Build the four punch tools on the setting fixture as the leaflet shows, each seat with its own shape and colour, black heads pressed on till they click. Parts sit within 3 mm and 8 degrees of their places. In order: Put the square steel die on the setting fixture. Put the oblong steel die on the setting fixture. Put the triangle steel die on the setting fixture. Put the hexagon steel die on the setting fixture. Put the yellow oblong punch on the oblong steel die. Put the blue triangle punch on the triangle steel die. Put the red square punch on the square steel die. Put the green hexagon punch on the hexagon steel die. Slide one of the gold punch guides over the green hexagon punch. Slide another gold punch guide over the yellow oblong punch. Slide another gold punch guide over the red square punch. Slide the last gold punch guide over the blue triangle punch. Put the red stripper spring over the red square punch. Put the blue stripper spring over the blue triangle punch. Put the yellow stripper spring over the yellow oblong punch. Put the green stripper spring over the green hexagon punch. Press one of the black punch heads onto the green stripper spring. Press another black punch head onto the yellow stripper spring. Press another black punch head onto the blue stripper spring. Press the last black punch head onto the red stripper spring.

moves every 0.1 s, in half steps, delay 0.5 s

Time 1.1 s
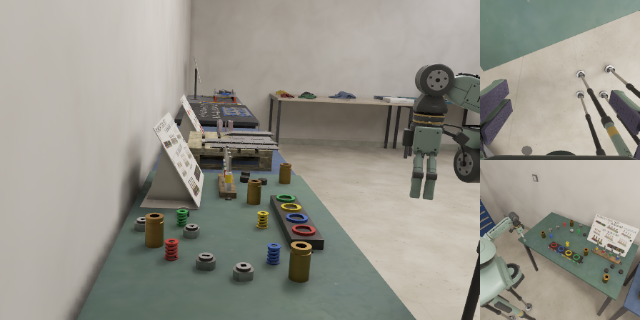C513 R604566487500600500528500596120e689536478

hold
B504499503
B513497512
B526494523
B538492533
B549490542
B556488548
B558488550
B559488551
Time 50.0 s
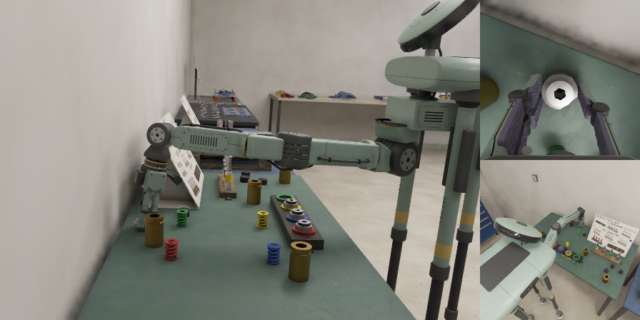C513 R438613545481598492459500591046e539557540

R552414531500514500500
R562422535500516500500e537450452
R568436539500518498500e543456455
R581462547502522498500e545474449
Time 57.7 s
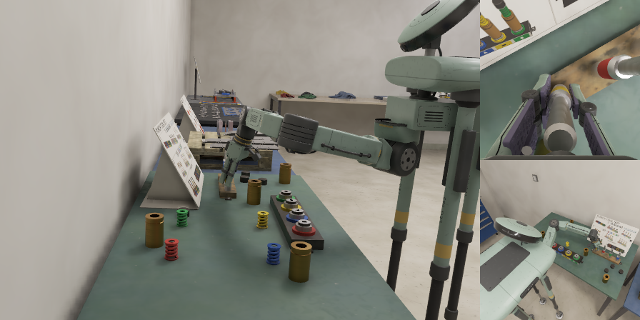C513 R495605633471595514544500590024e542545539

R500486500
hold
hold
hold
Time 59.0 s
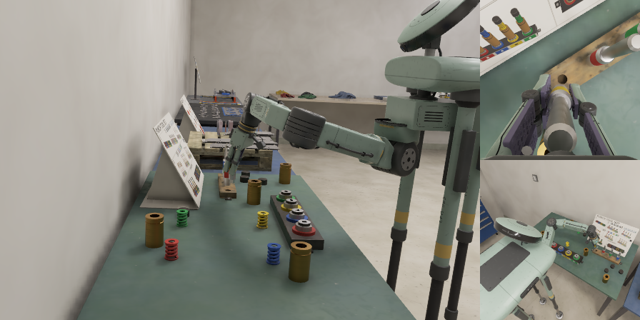C513 R500592629472595516549500587024e546540533

R585506419498538498500
R583510419498538498500
R581514421500536498500
R573518429500532498500e585560451
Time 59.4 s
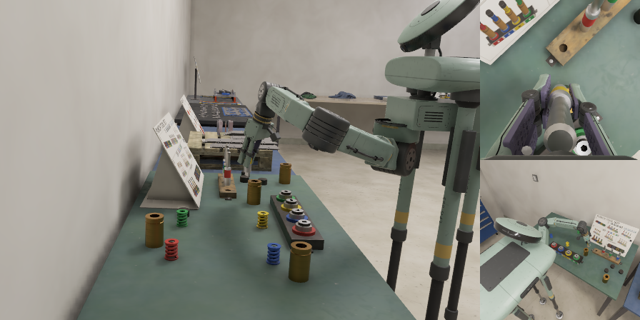C513 R514582615476594522567500574024e558540518

R563520441498528498500
R544522461498518498500
R526524476500510498500
R510516490500506498500
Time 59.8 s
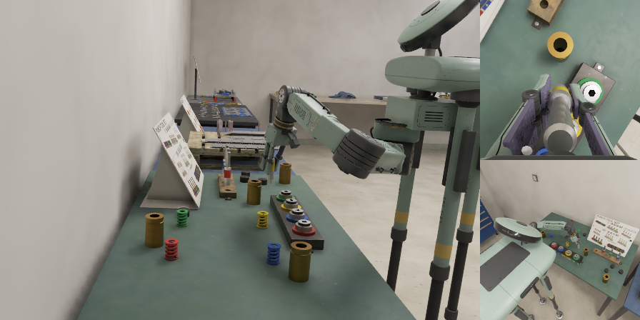C513 R532583597482594528585500553024e576552500

R502506496
R500500500
hold
hold
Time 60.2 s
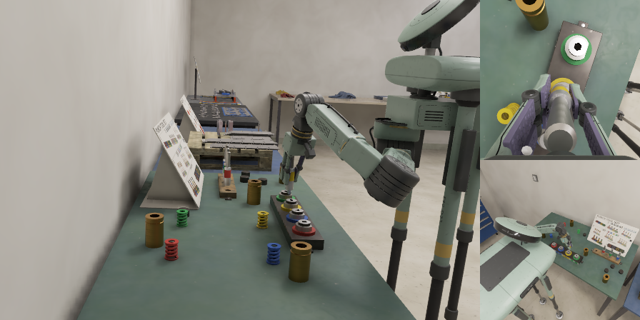C513 R545588584488594531593500536024e592564492

hold
R500500498
R500504498
R502512500
R502516500
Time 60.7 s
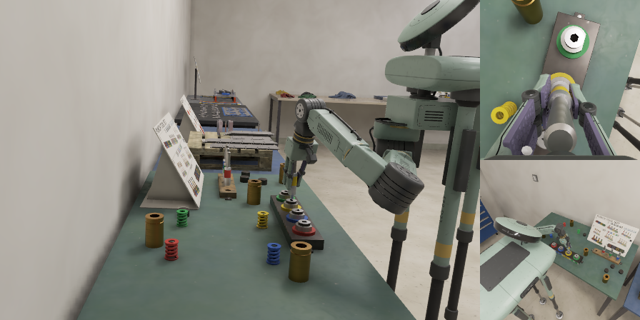C513 R547590583490595531594500533024e594567491

R500510500
hold
hold
hold
R500506498
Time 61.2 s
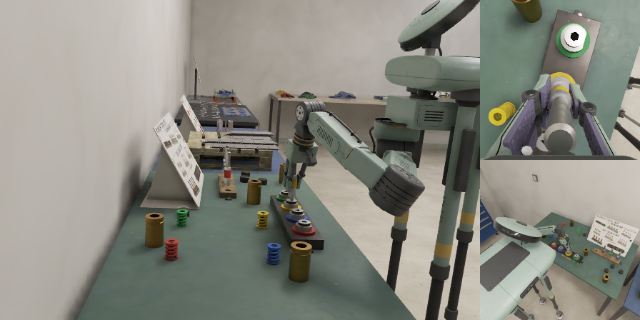C513 R547593583490595531594500533024e594568491

R500514498500500500518
R500510500
hold
hold
hold
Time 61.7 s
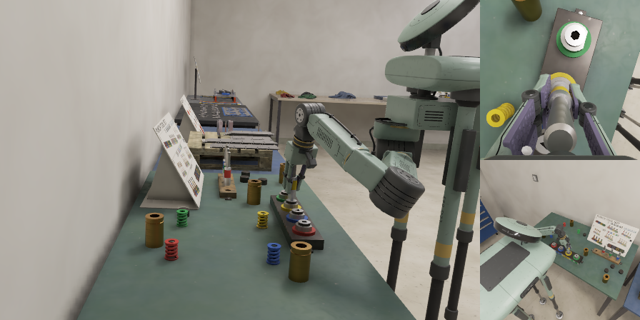C513 R547594583490595531594500533024e594569491

hold
R502496500
R500470500e498474498
R500438500
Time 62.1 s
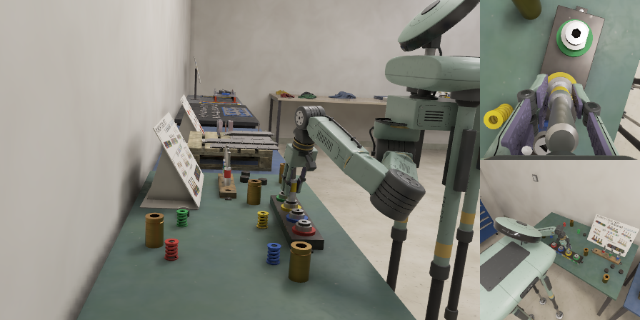C513 R547595583490595531594500533035e595571491

R500410500
R500394502
R498402508500498500500e480428514
R492422518500494500500e480432516
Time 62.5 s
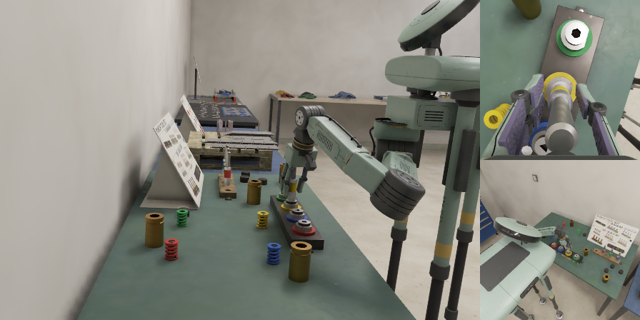C513 R547595583490595531594500533042e595570491

R481450544502486500500e468438524
R471482570504478500500e456440533
R461502596504468500500e443428547
R455512609504462502500
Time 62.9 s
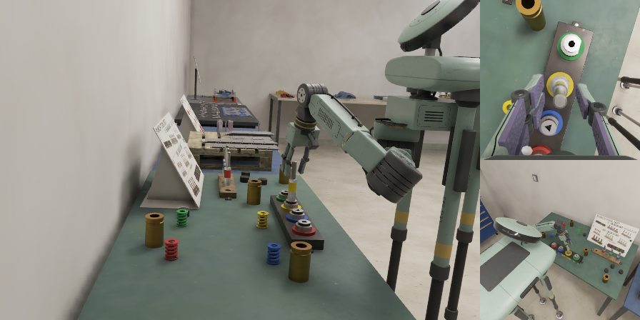C513 R547577583489595531594500533042e591558492

R451516615504460504500e413444579
R453518617504460504500e395474591
R453518619504460504500e383502607
R451516619504460504500e389514619
